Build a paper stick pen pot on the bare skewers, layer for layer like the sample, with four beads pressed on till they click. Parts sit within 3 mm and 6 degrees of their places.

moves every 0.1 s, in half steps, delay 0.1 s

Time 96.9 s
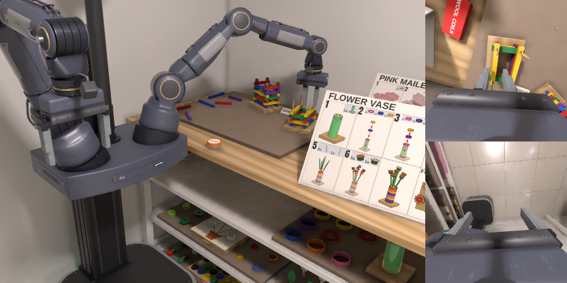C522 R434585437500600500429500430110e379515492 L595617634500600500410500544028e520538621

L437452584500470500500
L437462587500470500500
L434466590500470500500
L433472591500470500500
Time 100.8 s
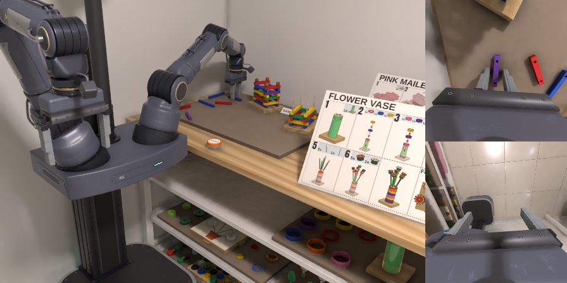C522 R434585437500600500429500430110e379515492 L529643728500600500429500429017e503560659

hold
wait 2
L499480499
L499448499501498499500
L503416494503496500500
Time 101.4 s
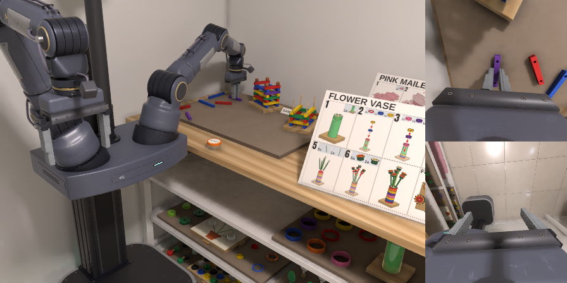C522 R434585437500600500429500430110e379515492 L529641728500600500429500429011e503557658

L510398484501494501500
L522396472500494500500
L532398459500494500500
L540414444500494500500
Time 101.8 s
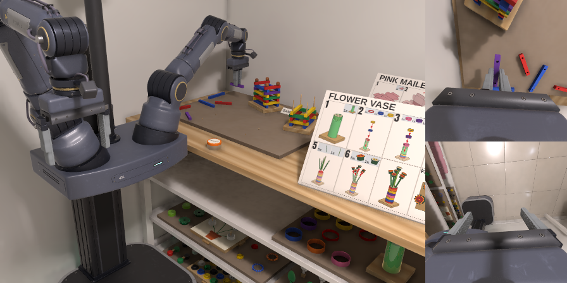C522 R434585437500600500429500430110e379515492 L532623725500600501432501427011e503550654

L550424434500492500500
L556438426497492500500
L560450422497494500500
L563462419500494500500
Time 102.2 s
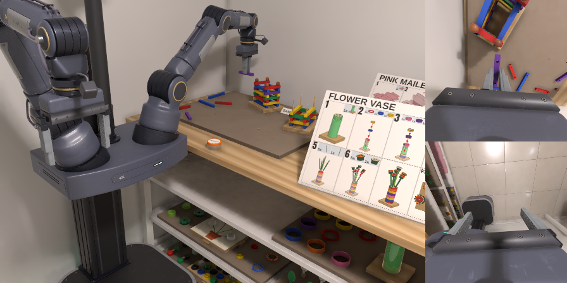C522 R434585437500600500429500430110e379515492 L544606710500600500436500423011e505539642

L566470416500494500500
L570478412500494500500
L570484412500494500500
L568490410500494500500
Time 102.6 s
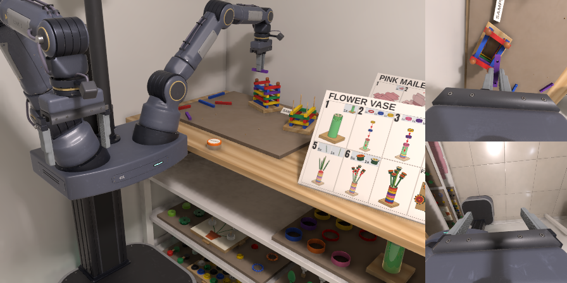C522 R434585437500600500429500430110e379515492 L558601693499600501440500420011e508534633

L567496412499494499500
L568502413499494499500
L568506413499492499500
L570510412500492500500
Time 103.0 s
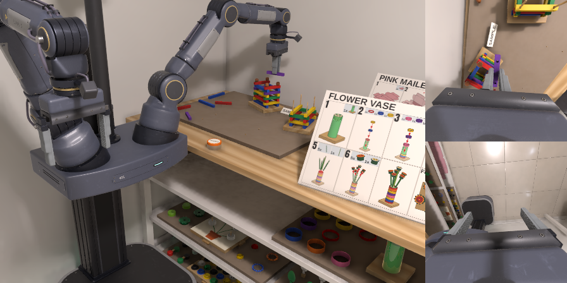C522 R434585437500600500429500430110e379515492 L573600674500600500443500417011e512533626

L566512416500494500500
L567518415499494499500
L566522416499494499500
L559530423500494500500
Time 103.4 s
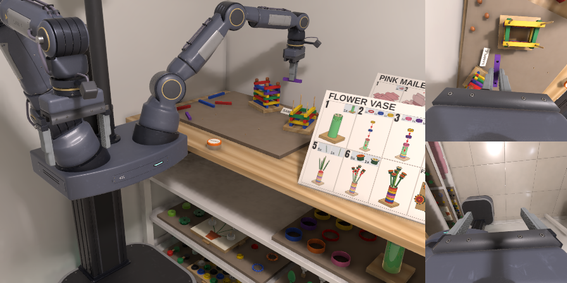C522 R434585437500600500429500430110e379515492 L588604656500600500448500415011e519537621

L550534434500496500500
L532528456499496499500
L514514480
hold
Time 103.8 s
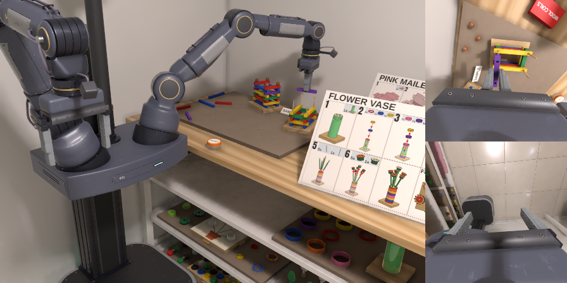C522 R434585437500600500429500430110e379515492 L597610644500600500451500413011e524541618

L497498500
hold
L499498499
L500500500501502499500
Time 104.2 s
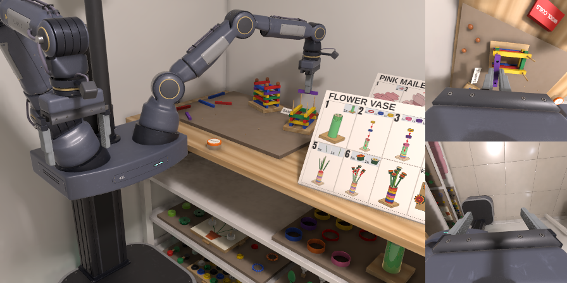C522 R434585437500600500429500430110e379515492 L597611644500600500451500413011e524541618

L500508500
L499514499500502500500
L499524499
L497532500
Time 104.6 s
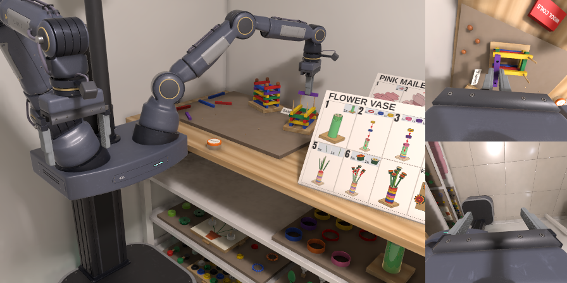C522 R434585437500600500429500430110e379515492 L598613644500600500450500414011e525542617

L497536500
L497538500
L497534500
L497526500
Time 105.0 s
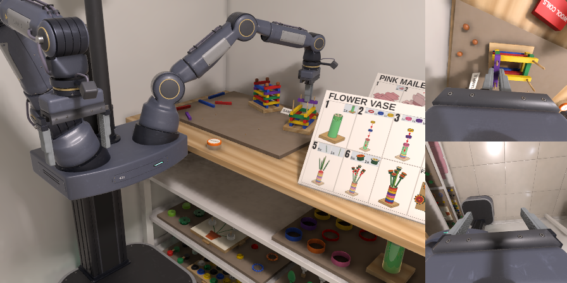C522 R434585437500600500429500430110e379515492 L598622644500600500450500414011e526544618

L499516501
hold
hold
hold
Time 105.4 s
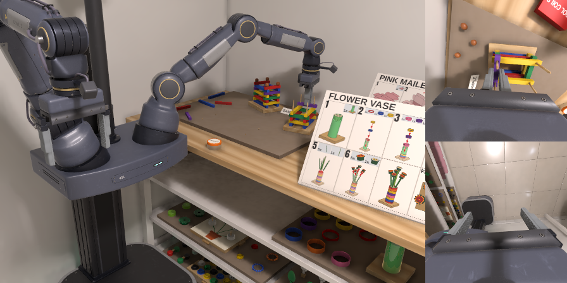C522 R434585437500600500429500430110e379515492 L598624644500600500450500414011e527545618

L497500500500500500517
hold
hold
hold
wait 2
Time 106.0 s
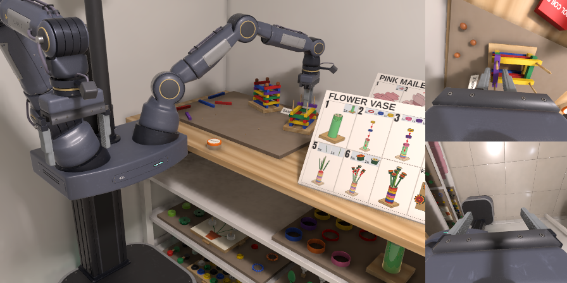C522 R434585437500600500429500430110e379515492 L598624644500600500450500414028e527545618

hold
Le504500490
Le508500477
Le511502472
